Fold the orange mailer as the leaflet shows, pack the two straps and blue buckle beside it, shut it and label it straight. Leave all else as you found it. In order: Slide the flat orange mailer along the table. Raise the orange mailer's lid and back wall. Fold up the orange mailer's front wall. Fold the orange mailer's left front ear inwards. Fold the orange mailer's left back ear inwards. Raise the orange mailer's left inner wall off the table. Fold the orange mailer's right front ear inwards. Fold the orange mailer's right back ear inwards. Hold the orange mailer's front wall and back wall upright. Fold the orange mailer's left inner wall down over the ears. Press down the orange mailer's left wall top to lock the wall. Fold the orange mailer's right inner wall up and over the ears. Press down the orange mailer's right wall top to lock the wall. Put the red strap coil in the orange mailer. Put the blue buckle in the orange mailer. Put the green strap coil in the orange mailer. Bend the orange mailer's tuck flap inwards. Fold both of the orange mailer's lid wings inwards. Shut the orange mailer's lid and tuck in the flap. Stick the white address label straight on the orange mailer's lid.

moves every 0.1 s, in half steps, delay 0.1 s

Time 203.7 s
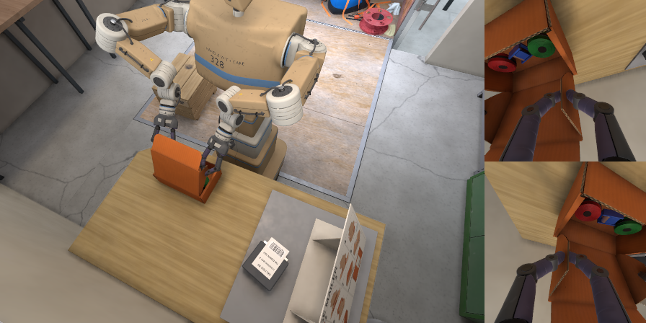C564 R414712368478557421597518486000t500492645i500506647e391632431 L459711345451557434571482432000t500508645i500494646e522637362

R506522510489498511500 L506522516482504503500e449514527
R504514507492498508500 L503514513489502501500e465510521
L502508509e480504513
hold
hold
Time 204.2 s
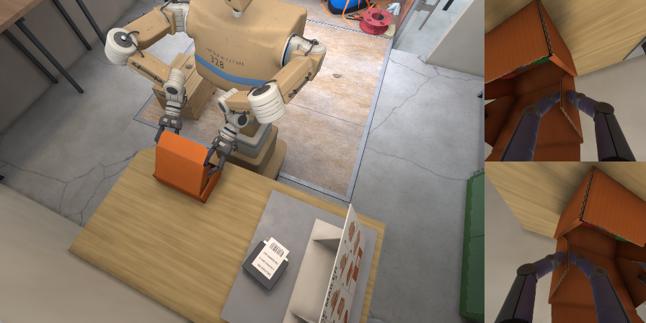C564 R414715369477550417597523487000t500492645i500506647e394637428 L460714346449550430571478433000t500508645i500494646e514639367

R506500502t500513494i500479488
Rt500504498i500493497 L503502505e497492503
R505498504502500501500t500499500i500501500 L505502505e496488505
R505498505503496503500t500497500i500503500 L505502505e496488505
R506492516507486510500t500496500i500505500e474488520 L505502504e501492502
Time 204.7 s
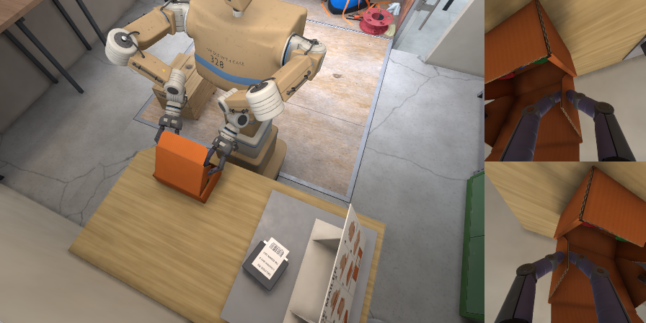C564 R415715369477550417596523487001t500490646i500508647e394636428 L460714346449550430571477433000t500508645i500494646e512637368

R506482531514476518500t500483500i500519499e456474538
R503474542521464522500t500475499i500522499e424472566
R500470544525458522500t500481500i500518500e403476595
R490466530532454513500t500493500i500509500e401480616
R480462513536454504500t500502500
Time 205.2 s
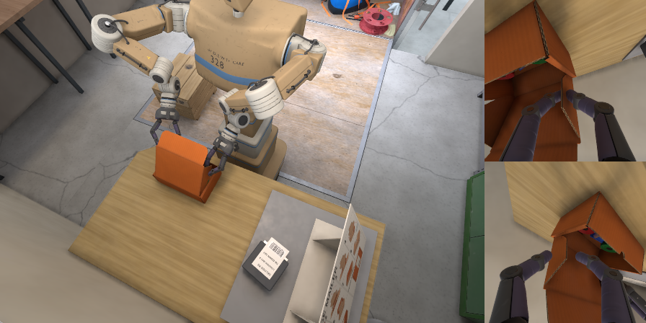C564 R415710378491562422590539520045t500466646i500528646e375629447 L461714346449550430571477433000t500508645i500494646e513636368

R470458502539452494500t500503500
R464458496541452487500
R460460493540454482500 L503502505
R461462491536454481500
R464462494534452476500
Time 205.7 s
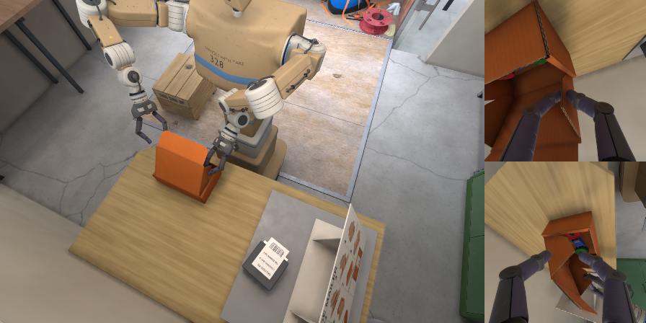C564 R404699378530585457569512571044t500469646i500530647e369625461 L461714346449550430571477433000t500508645i500494646e513636368

R471462494530454475500
R487458486523462477500
R508450473516472481500
R535446462507484490500
R560446456
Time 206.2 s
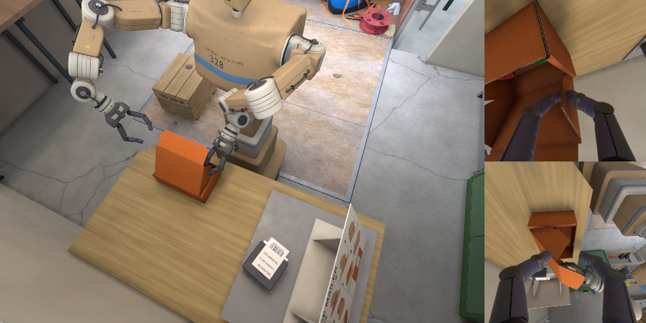C564 R402689373554583485544487589044t500469646i500530647e383622442 L461714346449550430571477433000t500508645i500494646e512636368

R575460452501498498500
R584478453
R590496452
R593506455
R591508457
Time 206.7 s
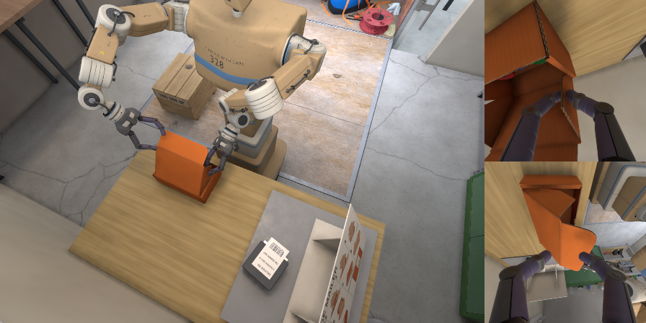C564 R424683360555582487542485590044t500469646i500530647e399623430 L461714346449550430571477433000t500508645i500494646e512636368

R583508463
R563504474
R540502484
R516500494
hold
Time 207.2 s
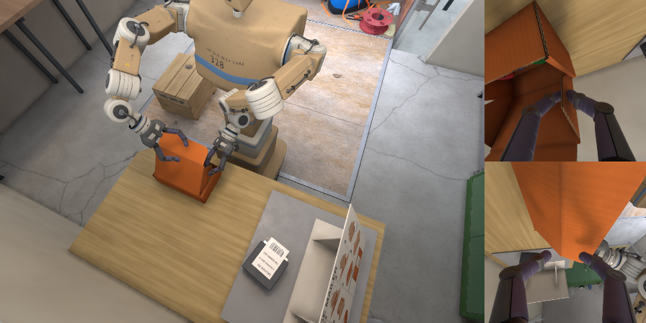C564 R441685352555582487542486590044t500469646i500530647e410627424 L461714346449550430571477433000t500508645i500494646e512636368

hold
hold
R501498504
hold
R502502507
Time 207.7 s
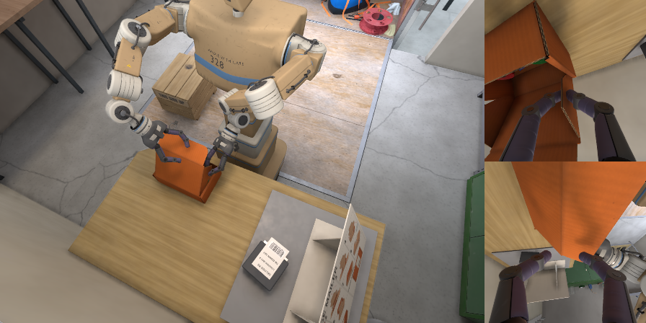C564 R441685351556582487542486589044t500469646i500530647e410627424 L461714346449550430571477433000t500508645i500494646e512636368

R503508511498500501500
R504518516
R507524521498500501500
R507530521496500501500
R504534516
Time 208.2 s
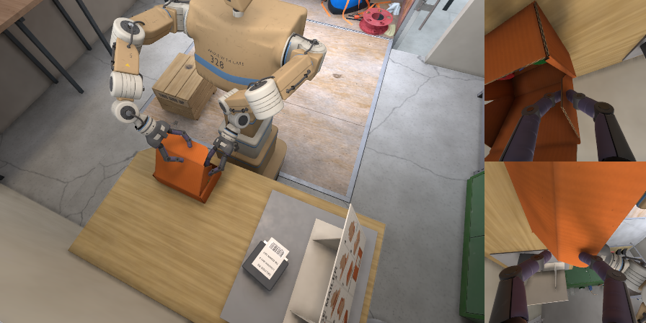C564 R443691354555582485543488590043t500469646i500529646e403628426 L461715346449550430571478433000t500508645i500494646e512636368

R500536508498500501500
R498538499
R496538493
R493536488
R492532485t500501500
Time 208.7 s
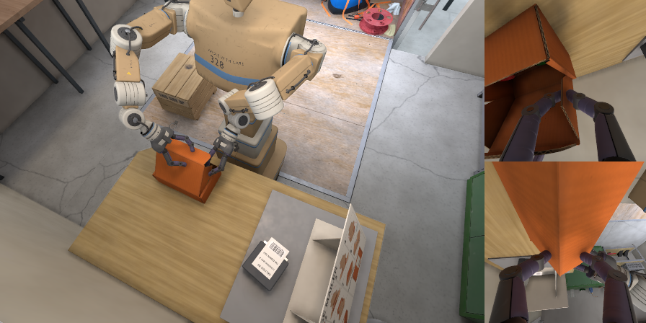C564 R442700353555582484542489590046t500469646i500532646e402633425 L461715346449550430571478433000t500508645i500494646e512637368

R492530485t500506499i500490498
R493524488
R495518495t500504499
R498512499t500501500
hold
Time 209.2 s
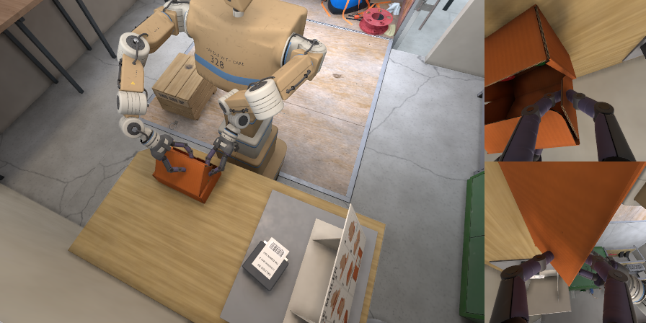C564 R440704350555582484542490590040t500474644i500531646e406637422 L461715346449550430571477433000t500508645i500494646e512637368

Ri500492499
hold
hold
Lt500491496i500514493
L502494507t500501500i500501500
L502494507499502498500t500502500i500498500
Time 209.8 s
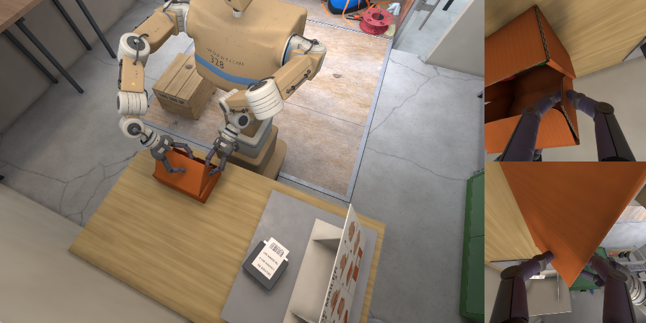C564 R440705350554582484542490590040t500474644i500530646e406637422 L461715346449550430571478433000t500509646i500494647e512637368

L502494507499506496500t500504500i500496500
Rt500499501 L510488515497514489500t500510499i500488499
Ri500493499 L521482522495522480500t500516500i500483500
R501504504i500494499 L532478526495530474500t500511500i500487500
R501506504499502502500t500499501 L541478526497536472500t500504500
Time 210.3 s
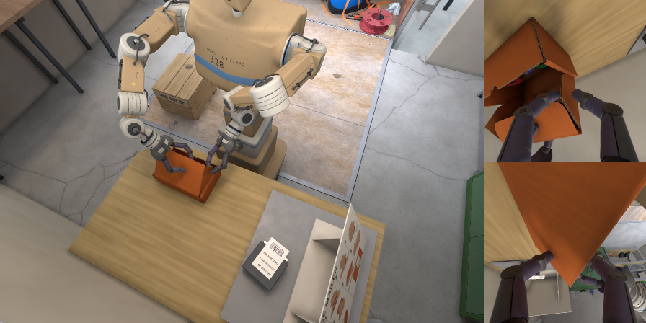C564 R440705350555582484542490590041t500473645i500531646e406638422 L465712350446556437555466423029t500524646i500479646e520630365

R502510509495502505500i500495500 L548482513510530478500t500499500
R505512512490500506500 L554488499526522482500
R506512514486500506500 L556492486541516487500
R508514517483502508500t500499500 L560496477551512489500e663510496
R507516519483502508500i500495499 L561496475551508489500e624508510
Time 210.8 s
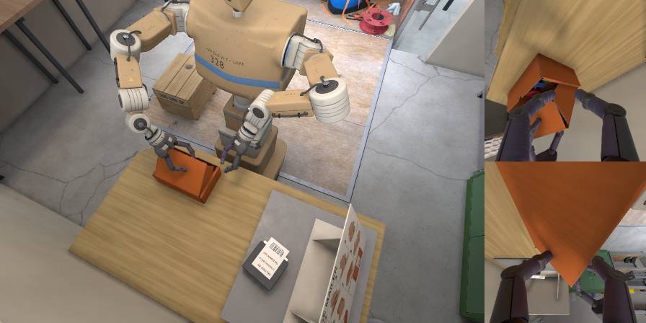C564 R442708352550583474544502590043t500472645i500531646e396637427 L480710349446577466533483407030t500523646i500477647e562627357

R506514516485500508500 L556498476549506489500
R504510514490500507500t500502500i500493499 L543498481538504492500
R504506509493500504500t500507499i500489498 L528498489524502494500
L513498497
R501502504i500489498
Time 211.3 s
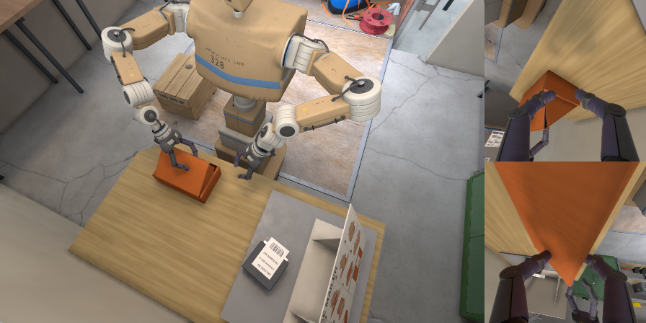C564 R443710354546582466544512589042t500470646i500529646e391637430 L490711345450586492530508405030t500523646i500477647e576629360

L501498502501500498500
hold
Rt500505499i500494499 L499498502500500500500
R501502504500500500500t500503500i500497500
R500506506495500503500t500502500i500499500 L499496504
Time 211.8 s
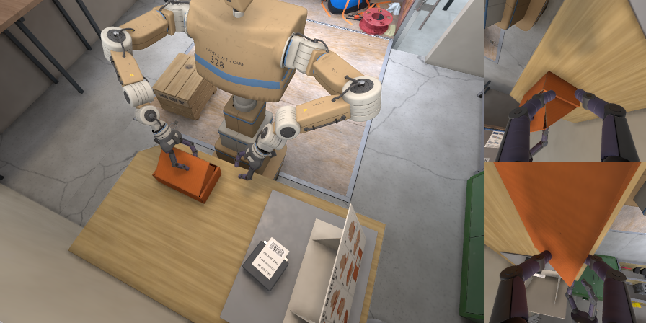C564 R443710354545582466544513589042t500470646i500529646e391637430 L490711345451587492530509405030t500523646i500477647e576629360

R501512511490500506500t500501500i500499500 L499496504
R500522516481500509500i500499500
R498528520478500511500t500503499i500495499
R497524520t500506499i500490498
R495516517502502499500t500507499i500488498e498502501
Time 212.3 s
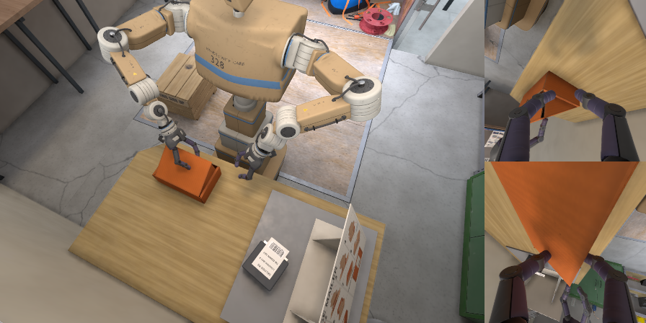C564 R443715357540579454542528586047t500469646i500532647e385639433 L490711345450587492530509405030t500523646i500477647e575629360

R496510515524502490500t500507499i500490498e513502489
R498504514540500482500i500492499e527506478
R499504512543500479500
R501508513541502480500i500491498
R503514513528502487500t500509498i500489497
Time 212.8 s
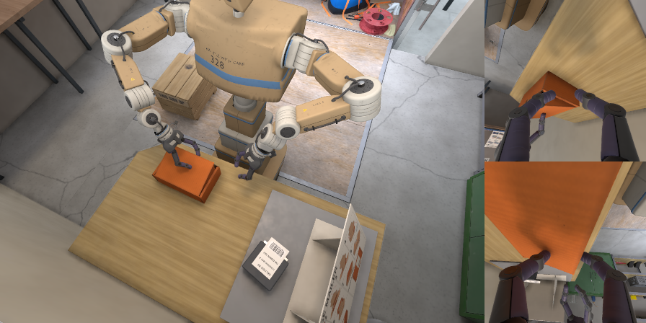C564 R443717360552583478545496589043t500470646i500529647e391641429 L490711345451587492530509405030t500523646i500477647e575629360

R503516511514500494500t500509498i500488497
R503518511504500499500t500503499i500496499
R503518511498500501500t500494501i500509502
R502514509495500503500t500491502
Rt500491502
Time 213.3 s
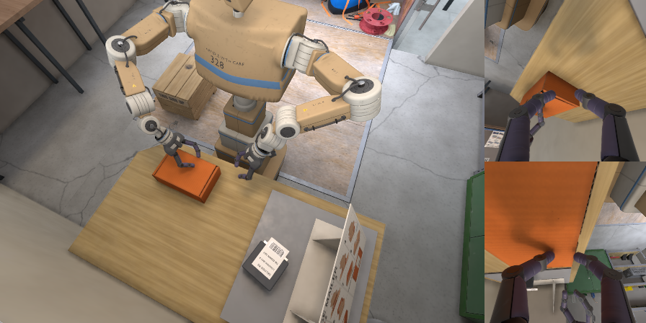C564 R444721362553583481545492589036t500473645i500526646e391644428 L490711345451587492530509405030t500523646i500477647e576629360

R499502502t500492502
R499498502500500500500t500493502
hold
Rt500495501
hold
Rt500497500
Rt500498500
R498502499
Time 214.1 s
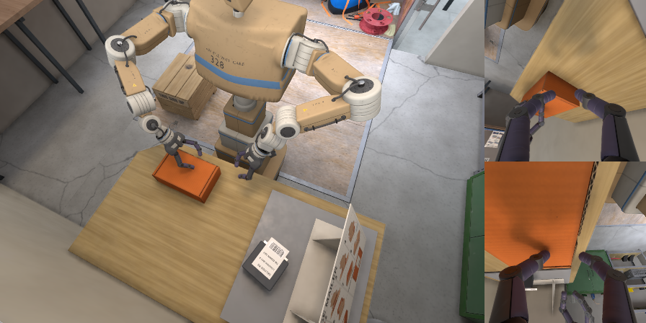C564 R444721362553583480545493589046t500467647i500530646e391644429 L490711345451587492530509405030t500523646i500477647e575629360

R499506498t500499500
R498506499
Rt500499500
hold
Rt500499501
Lt500501500i500499500
R497496503 L507496496492502500500
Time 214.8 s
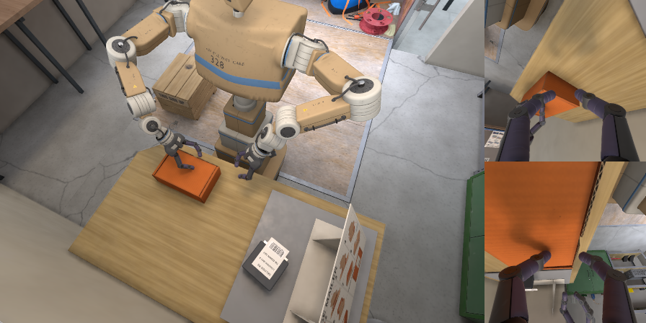C564 R444722361553583480545493589044t500469646i500530646e391644428 L490711345451587492530509405030t500523646i500477647e575629360

R495486505 L517496484481506501500
R492470506 L535496464462510502500e544530506
R492456508t500501499 L553498444443514503500
R493458509 L567500431431516502500e584556526
R494468507 L570498426426518498500e586566534
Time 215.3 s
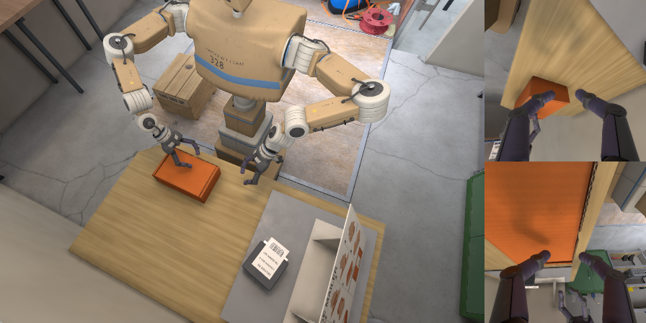C564 R442714362553583480545493589044t500469646i500530646e390640430 L501711332447577464520470407032t500524646i500476647e590637364

R496482505 L567498425424516496500e583572544
R497492503e505498497 L567500425423512493500e575576550
L569502424424508489500
L571500422425506487500
L571498422425502487500e507552512
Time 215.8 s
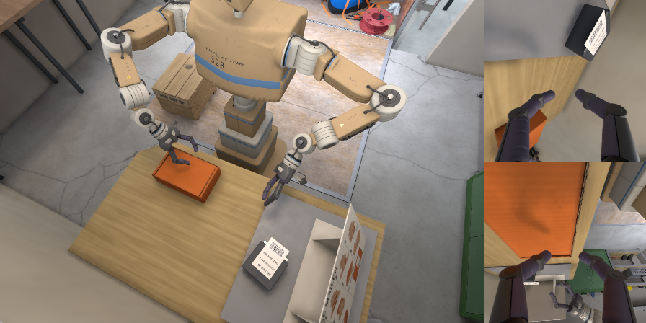C564 R442712362553583480545493589044t500469646i500530646e389638430 L518711311446547430506419441032t500524646i500476647e608655376

L568500426427498486500e486552492
L553500442439498487500e474548482
L531496465458498493500e470538479
L515496483476498497500
L503496497490500499500
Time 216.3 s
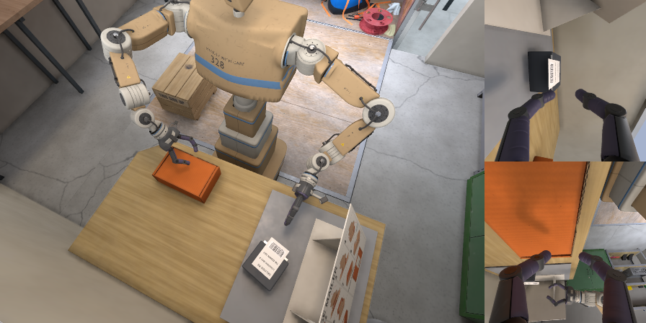C564 R442712362553583480545493589044t500469646i500530646e389638430 L533710295450512414495401489032t500524646i500476647e604665374

R501496504
hold
hold
hold
L497496503
R496498501 L495496503
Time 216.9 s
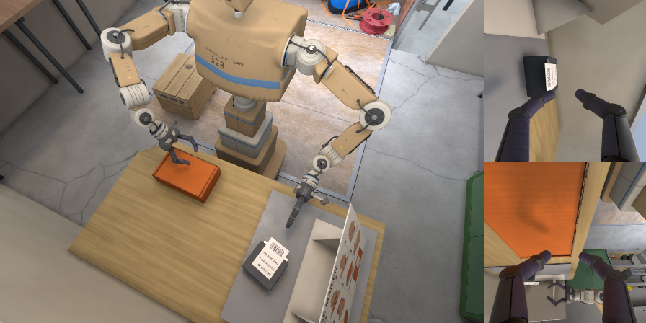C564 R442712362553583480545493589044t500469646i500530646e390638430 L534710295450510414495401491032t500524646i500476647e604665373

hold
R498498501
R499498502
hold
Lt500496500i500505500
L498502501
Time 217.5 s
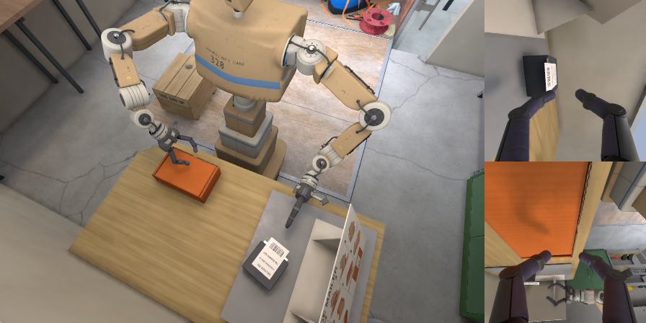C564 R442712362553583480545493589044t500469646i500530646e390638430 L533710295450510414495401491032t500524646i500476647e604665373

L495508496t500496500
L493518490t500496499i500507498
L494526486t500501500i500501500
L490530485t500494498i500510497
L488530484t500501501i500498501
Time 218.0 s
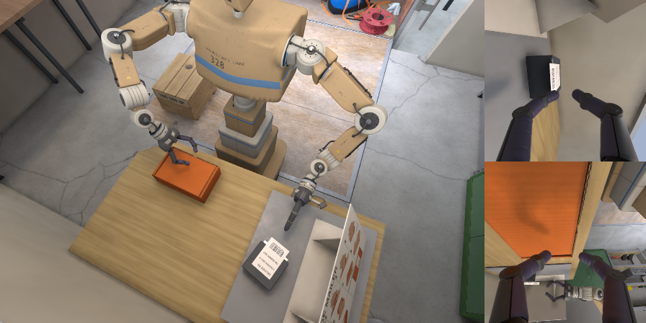C564 R442713362553583480545493589044t500469646i500530646e390638430 L531717291450510414495401491019t500519645i500483646e599669370

L488528482t500500501
L487520480
L486512475
L484506475
L482502476
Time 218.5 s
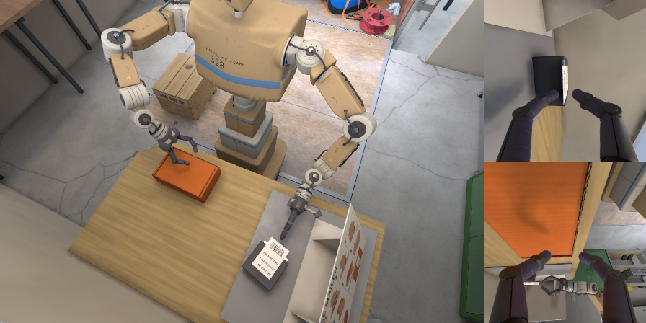C564 R442712362553583480545493589044t500469646i500530646e390638430 L528723285450510414495400491021t500519646i500482647e591674367

L483500479
L488498484
L492498492
L495496496
hold
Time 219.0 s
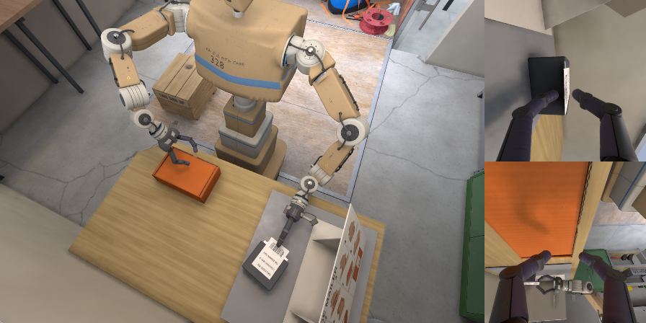C564 R442712362553583480545493589044t500469646i500530646e390638430 L525724280450510414495401491021t500519646i500481647e588676365

hold
hold
Lt500495500i500505500
hold
Lt500495500i500505500
Lt500495500i500505500
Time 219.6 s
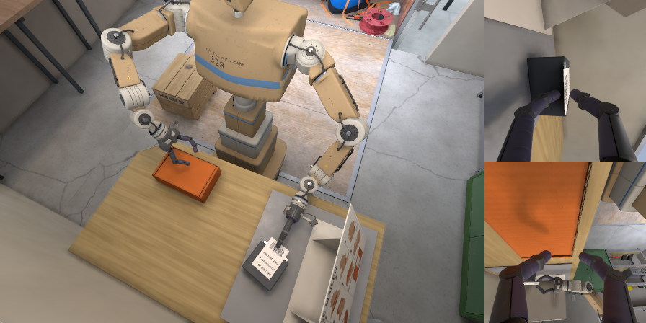C564 R442712362553583480545493589044t500469646i500530646e390638430 L525724279450510414495401491013t500515646i500486647e588676365

Lt500495500i500505500
Lt500495500i500505500
Lt500495500i500505500
Lt500495500i500505500
Lt500496500i500505500
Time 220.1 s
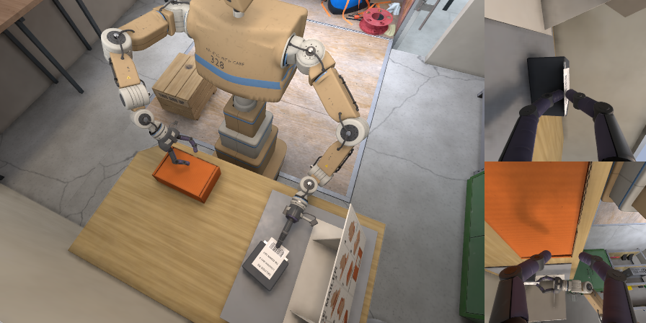C564 R442712362553583480545493589044t500469646i500530646e390638430 L525724279450510414495401491000t500507646i500492647e588676365

Lt500497498i500506497
Lt500492495i500513493
Lt500488493i500519489
hold
Lt500488494i500518491
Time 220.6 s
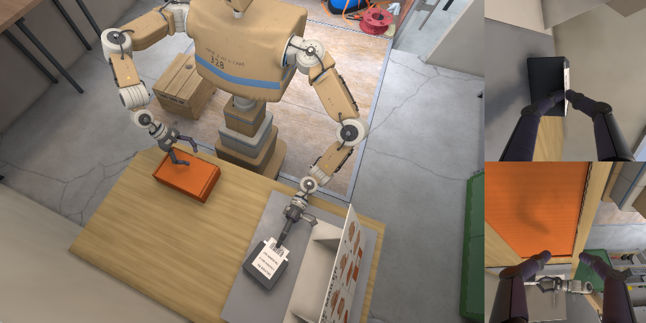C564 R442713362553583480545493589044t500469646i500530646e390638430 L525723279450510414495401491000t500506645i500494646e588676365

Li500517491
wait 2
R480490505499510498500t500511500i500489500 L501492504503500497500
R457482507498524493500 L499486502508500492500
R427472509498538485500t500511500i500488500 L498478501517500484500
R409466508495548480500t500508500i500492500 L496472499524500480500
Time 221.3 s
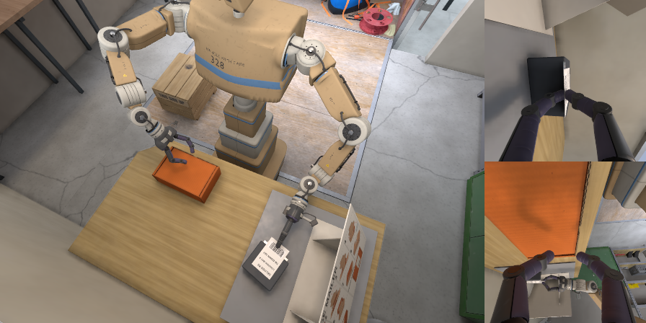C564 R432709362553579470559491580024t500479646i500520646e381639437 L525722279451519415489402484000t500506645i500494646e591670365

R421470507497540482500t500505499i500493498 L494468498529500477500e516432494
R446478506497526487500t500503500i500496500 L493464496530500473500
R475488501498514493500t500503499i500496499 L491464493530500473500
R491496502t500509497i500487495 L490462493530500473500
Rt500502500i500497500 L490460491532500474500
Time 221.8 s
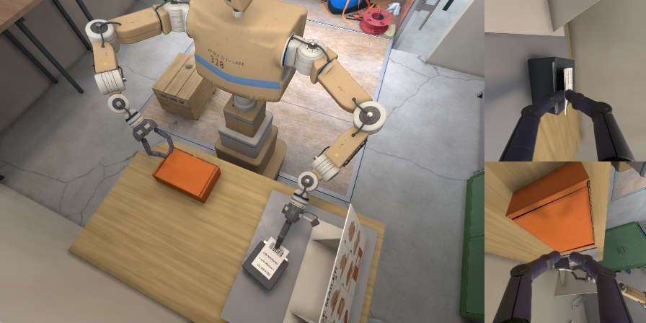C564 R420704362552573457574486565008t500487645i500511645e371642448 L523714277459552425467415459000t500506645i500494646e592653363

R501498504t500507498i500489496 L491460489532500474500
Rt500499501i500502502 L489458489530500473500
Rt500507497i500490496 L490460493525498476500
Rt500496502i500507503 L491460495514498487500
L494458498
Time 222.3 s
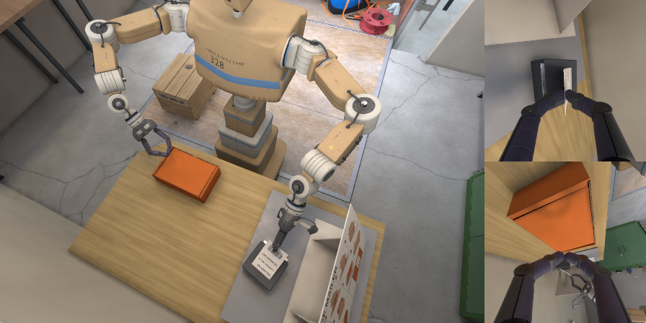C564 R420705362553573457574486566000t500491644i500505644e371642448 L521704274472574439453434441000t500506645i500494646e578641357

L496460501495500505500
L495464505487500511500
L480470519486502513500
L461478535489506511500
L437488555492510508500e498496499
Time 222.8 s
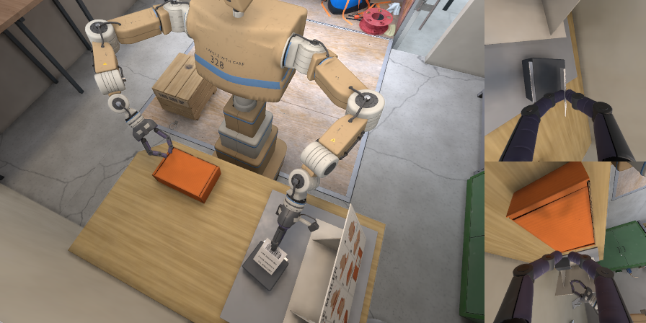C564 R420704362552573457574486566009t500487646i500512646e371642448 L517696276466567434458426447000t500506645i500494646e583641359

L418498571496512505500
L409502581499512504500
L411504581499512502500
L410502579499514504500
L409502581499514504500
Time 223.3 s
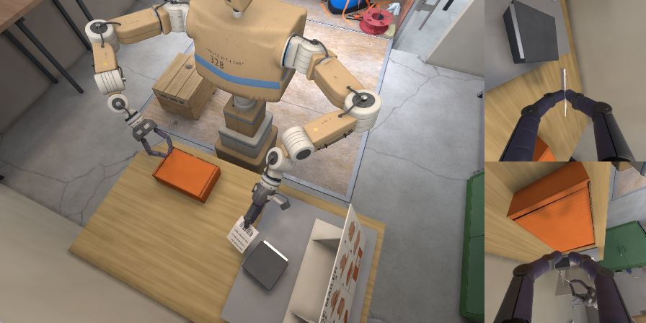C564 R420705362552573457574486566009t500487646i500512646e371642448 L494697295456563436455423455000t500506645i500494646e576639357

L413504580499514504500e443492488
L420502571499512504500e441494490
L442500552498508501500e454500493
L463500535499506502500
L484498519
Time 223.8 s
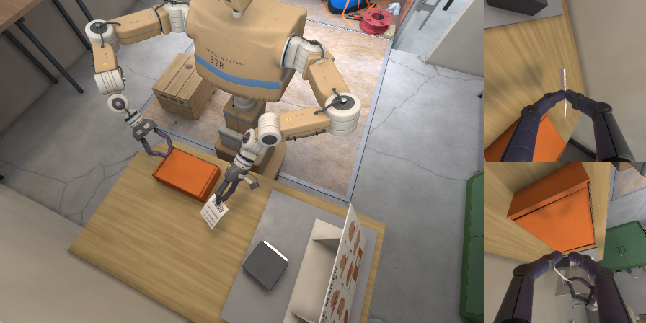C564 R420704362553573457574486566009t500487646i500512646e371642448 L473698313448561440453421461000t500506645i500494646e563638354

hold
L501496502
hold
hold
hold
hold
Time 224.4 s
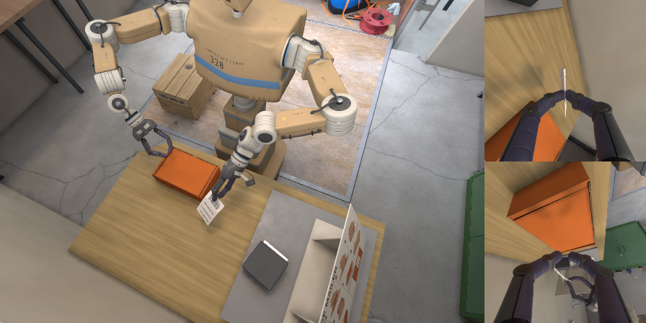C564 R420705362553573457574486566009t500487646i500512646e371642448 L472698314447561441453421461000t500506645i500494646e563638354

R504498501 L504498501
hold
R501496502
hold
hold
B500498503
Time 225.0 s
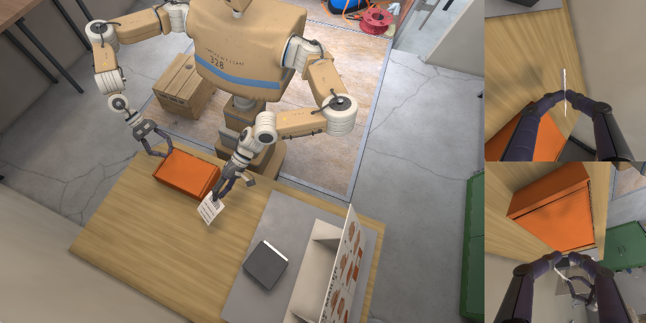C564 R420704362553573457574486566009t500487646i500512646e371642448 L472698314447561441453421461000t500506645i500494646e563639354

B498491511
B496481522
L498494508498500499500 B495470534
B495462545
R497498503501500498500 B494454554
